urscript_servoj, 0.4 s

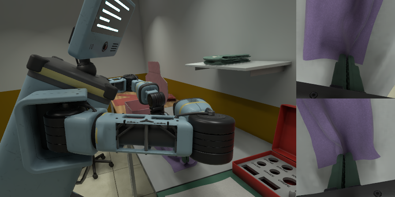R joints 116 32 -96 110 84 -83 -14, 456 -105 32, -1 2 -100, 100 4 -1, 2. L joints 120 34 -101 117 85 -81 -3, 425 114 34, -1 0 -100, -100 -5 1, 2. Torso joints 355. Base. Camera 149 -725 466, 26 94 -24, 95 -29 -10
servoj([2.0201, 0.5544, -1.6699, 1.9203, 1.4652, -1.4473, -0.2367]) # right
rq_move(250) # right
servoj([2.0906, 0.5861, -1.7570, 2.0467, 1.4750, -1.4068, -0.0536]) # left
rq_move(250) # left
set_torso([0.355])
set_base([0.000, 0.000, 0.0000])

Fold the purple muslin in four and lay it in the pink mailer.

servoj([2.0036, 0.5453, -1.6889, 1.8880, 1.4452, -1.4222, -0.2562]) # right
rq_move(255) # right
servoj([2.0626, 0.5778, -1.7707, 2.0159, 1.4452, -1.3882, -0.0704]) # left
rq_move(255) # left
